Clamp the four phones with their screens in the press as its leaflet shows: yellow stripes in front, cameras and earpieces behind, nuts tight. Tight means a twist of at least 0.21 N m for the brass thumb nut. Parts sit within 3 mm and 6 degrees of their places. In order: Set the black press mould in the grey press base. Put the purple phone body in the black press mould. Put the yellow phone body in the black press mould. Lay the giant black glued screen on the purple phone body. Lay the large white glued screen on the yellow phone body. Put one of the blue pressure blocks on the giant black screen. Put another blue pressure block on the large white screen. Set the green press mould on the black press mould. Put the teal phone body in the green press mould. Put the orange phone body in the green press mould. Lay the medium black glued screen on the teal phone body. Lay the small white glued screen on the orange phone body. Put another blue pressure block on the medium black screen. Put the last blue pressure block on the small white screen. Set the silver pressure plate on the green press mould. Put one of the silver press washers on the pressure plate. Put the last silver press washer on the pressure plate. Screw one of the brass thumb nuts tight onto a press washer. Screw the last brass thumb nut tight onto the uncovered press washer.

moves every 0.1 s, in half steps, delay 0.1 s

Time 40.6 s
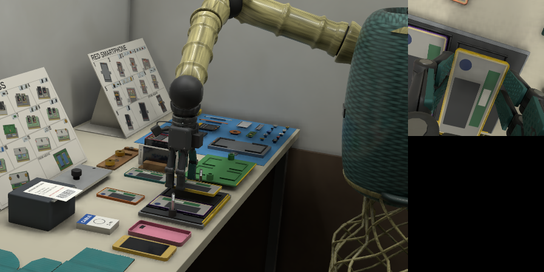C518 R501665665499600501535500594066e526560772

R498528501
R500528500
R500518500498500501510
R500508500498500501505
hold
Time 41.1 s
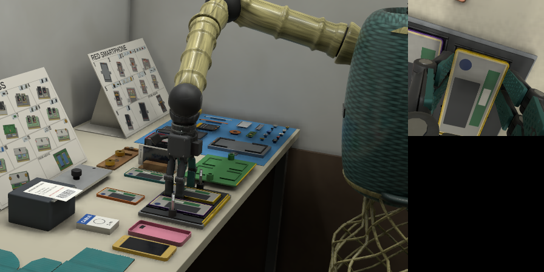C518 R501670665499600500535500594072e525563772

hold
hold
hold
R501472502
R501444510500500500469
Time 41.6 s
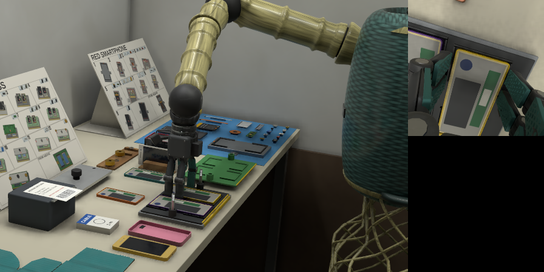C518 R501670666499600500535500594071e525563772

R499440533
R497452558
R494468582
R494482600
R493488609
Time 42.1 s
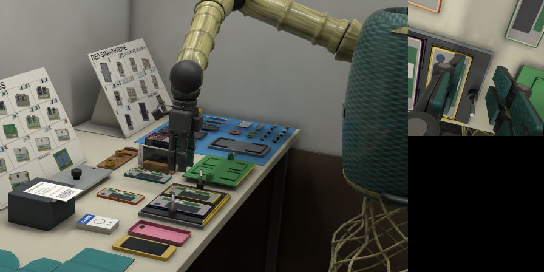C518 R500657680499600500535501594040e530555785

R493488609502502499500
R493488609
R493488606
R493488606
R493490603
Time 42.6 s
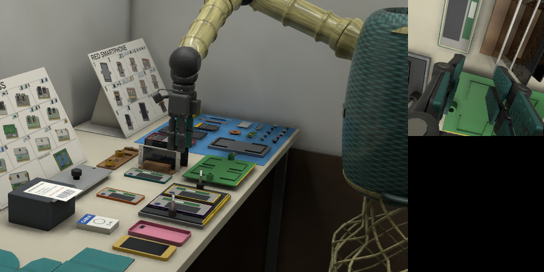C518 R498654711499600500535501594040e540553812

R494492582
R496494556
R498496531
R499498511
hold
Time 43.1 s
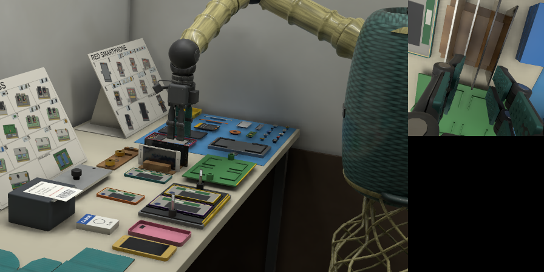C518 R497652728499600500535500594040e550553827

R500500500500502500500
hold
hold
hold
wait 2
R500512500501498502472
